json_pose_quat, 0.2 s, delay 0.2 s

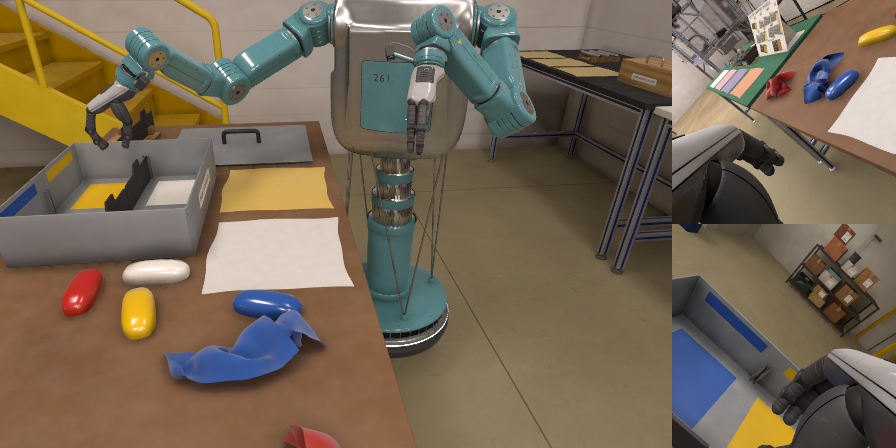R 553 -595 168, 0 -1 -100, 29 -96 1, 31, tips 16 24 124, 21 70 125, 4 70 125. L 521 67 212, 0 0 -100, -100 0 0, 96, tips 15 12 123, 21 -106 124, 4 -106 125. Base. Camera 1447 83 510, -86 -17 -48, -19 98 0
{"right": {"position": [0.553, -0.595, 0.168], "rotation": [0.004, 0.989, 0.147, -0.002], "gripper": 0.031, "thumb": [0.016, 0.024, 0.124], "index": [0.021, 0.070, 0.125], "middle": [0.004, 0.070, 0.125]}, "left": {"position": [0.521, 0.067, 0.212], "rotation": [0.001, 0.707, -0.707, -0.001], "gripper": 0.096, "thumb": [0.015, 0.012, 0.123], "index": [0.021, -0.106, 0.124], "middle": [0.004, -0.106, 0.125]}, "base": [0.000, 0.000, 0.000]}

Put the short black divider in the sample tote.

{"right": {"position": [0.484, -0.634, 0.175], "rotation": [-0.001, 0.990, 0.139, 0.001], "thumb": [0.015, 0.024, 0.124], "index": [0.021, 0.069, 0.125]}}
